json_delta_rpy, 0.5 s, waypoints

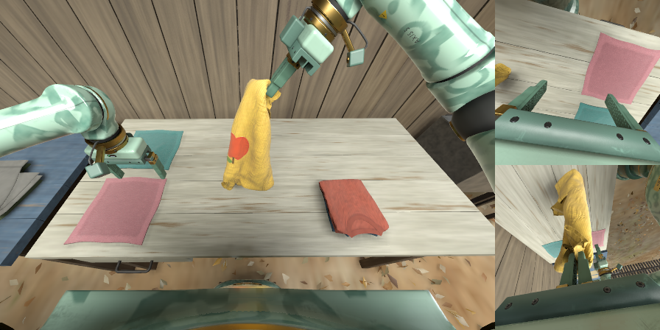R 486 -51 1200, -2 55 -83, -100 2 3, 5. L 400 298 1001, 1 1 -100, 0 100 1, 110. Base. Head 0 52. Camera 136 0 1381, 61 0 -79, 0 -100 0

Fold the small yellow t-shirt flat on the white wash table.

{"right": {"position": {"x": 0.4, "y": 26.4, "z": 94.8}, "rotation": {"roll": 16.0, "pitch": 0.0, "yaw": 0.0}, "grip": 0.00}, "left": {"position": {"x": 0.0, "y": -0.1, "z": 0.0}}, "base": {"forward": 0.1, "left": -0.2, "turn_left": 0.0}}
